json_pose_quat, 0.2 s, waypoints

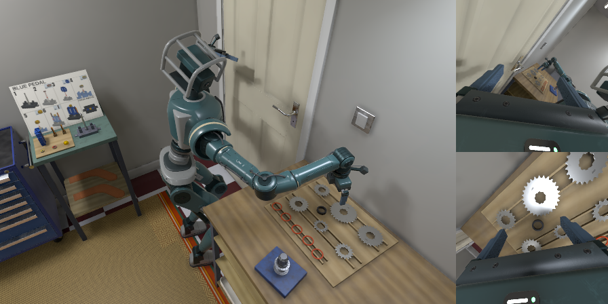R 512 -499 146, 17 7 -98, -14 -99 -9, 110. L 286 310 409, 60 -80 -7, -71 -57 42, 110. Base. Camera -132 -1156 1063, 20 73 -66, 96 -27 -1
{"right": {"position": [0.512, -0.499, 0.146], "rotation": [0.039, -0.993, 0.075, -0.084], "gripper": 0.110}, "left": {"position": [0.286, 0.310, 0.409], "rotation": [0.430, 0.709, -0.179, 0.530], "gripper": 0.110}, "base": [0.000, 0.000, 0.000]}

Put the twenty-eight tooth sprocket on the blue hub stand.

{"right": {"position": [0.499, -0.526, 0.136], "rotation": [0.007, -0.993, 0.108, -0.053]}, "left": {"position": [0.286, 0.310, 0.408]}, "base": [0.000, -0.001, 0.000]}
